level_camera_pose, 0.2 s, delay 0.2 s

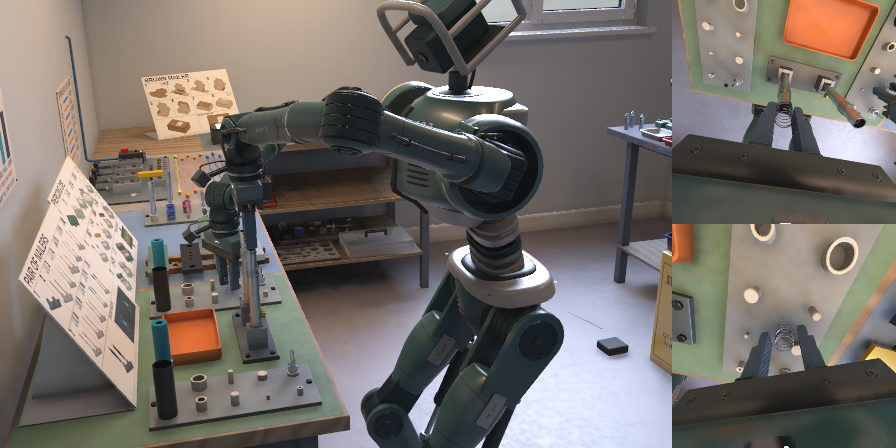R -267 683 1595, 0 100 0, -69 0 73, 34. L -175 483 1327, 1 100 0, -23 0 97, 21. Base. Camera 1498, -1 33 95, 100 3 0
R433671649500600500431500573034 L456621582501600500477500597021 B500500500

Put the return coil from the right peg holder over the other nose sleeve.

R433671649500600501431499573002 L456623582501600500477500597000
